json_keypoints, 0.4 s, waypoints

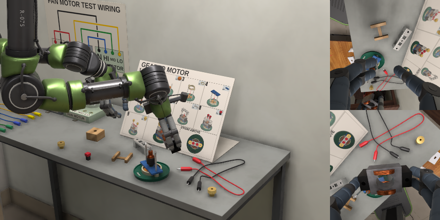R 439 -201 158, 28 1 -96, -28 -95 -9, 84, tips 0 -51 145, 12 51 146, -12 51 146. L 373 8 183, 27 -20 -94, 89 43 16, 30, tips 0 24 146, 12 -23 146, -12 -24 146. Base. Camera -266 -1453 855, 44 81 -39, 87 -50 -4
{"right": {"points": [405.0, -202.1, 273.1, 453.6, -151.2, 162.8, 424.0, -250.6, 153.1], "thumb": [0.0, -50.7, 145.1], "index": [11.5, 50.5, 146.4], "middle": [-11.5, 50.6, 146.3]}, "left": {"points": [340.7, 32.1, 296.4, 395.2, 18.4, 187.4, 350.4, -3.1, 179.3], "thumb": [0.0, 24.3, 145.6], "index": [11.5, -22.9, 146.5], "middle": [-11.5, -23.5, 146.4]}, "base": [0.0, 0.0, 0.000]}

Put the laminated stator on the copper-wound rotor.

{"right": {"points": [411.0, -125.2, 263.1, 413.2, -80.7, 143.1, 406.8, -169.8, 143.1], "thumb": [0.0, -33.4, 144.3], "index": [11.5, 35.6, 146.3], "middle": [-11.5, 35.6, 146.3]}, "left": {"points": [341.0, 31.9, 296.4, 395.4, 18.2, 187.4, 350.6, -3.2, 179.3], "thumb": [0.0, 24.0, 145.5], "index": [11.5, -22.8, 146.4], "middle": [-11.5, -23.6, 146.3]}}
